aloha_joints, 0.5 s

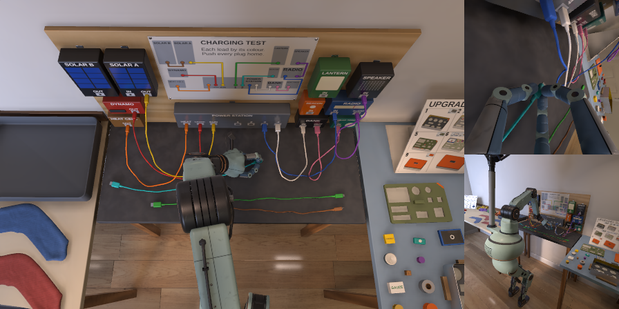R joints -17 54 92 99 -57 29, 566 -27 803, 34 -73 -59, -67 -63 40, 9, tips 0 -15 146, 7 4 143, -11 8 146. Torso joints 263. Base. Camera 178 31 1877, 35 2 -94, 9 -100 1
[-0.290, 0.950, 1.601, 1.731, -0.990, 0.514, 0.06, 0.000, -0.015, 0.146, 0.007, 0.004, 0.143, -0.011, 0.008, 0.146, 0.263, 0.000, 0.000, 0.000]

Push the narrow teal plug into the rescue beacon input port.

[-0.195, 0.862, 1.721, 1.893, -1.050, 0.582, 0.00, 0.000, -0.012, 0.144, 0.007, 0.004, 0.143, -0.009, 0.003, 0.144, 0.263, 0.000, 0.000, 0.000]
